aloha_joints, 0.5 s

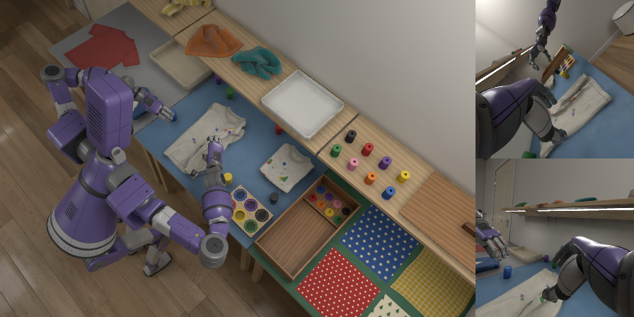R joints 127 84 -108 136 -123 8 -129, 446 -124 932, 17 64 -75, 80 35 48, 58, tips 15 10 125, 21 83 125, 4 83 126, -13 83 122. L joints 132 81 -110 129 113 -31 -60, 432 162 877, 35 -20 -91, -8 97 -25, 58, tips 15 -11 124, 21 -83 125, 4 -83 125, -13 -83 122. Torso joints 321. Base. Camera -35 -779 2353, 33 33 -88, 71 -70 1
[2.298, 1.420, -1.915, 2.255, 1.973, -0.533, -1.044, 0.60, 0.015, -0.011, 0.124, 0.021, -0.083, 0.125, 0.004, -0.083, 0.125, -0.013, -0.083, 0.122, 2.212, 1.475, -1.894, 2.369, -2.140, 0.132, -2.248, 0.60, 0.015, 0.010, 0.125, 0.021, 0.083, 0.125, 0.004, 0.083, 0.126, -0.013, 0.083, 0.122, 0.321, 0.000, 0.000, 0.000]

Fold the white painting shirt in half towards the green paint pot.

[2.263, 1.421, -1.879, 2.250, 2.209, -0.571, -0.974, 0.60, 0.015, -0.010, 0.124, 0.021, -0.083, 0.125, 0.004, -0.083, 0.125, -0.013, -0.084, 0.122, 2.212, 1.474, -1.894, 2.369, -2.139, 0.132, -2.249, 0.61, 0.015, 0.010, 0.124, 0.021, 0.083, 0.125, 0.004, 0.084, 0.126, -0.013, 0.083, 0.122, 0.321, 0.000, 0.000, 0.000]
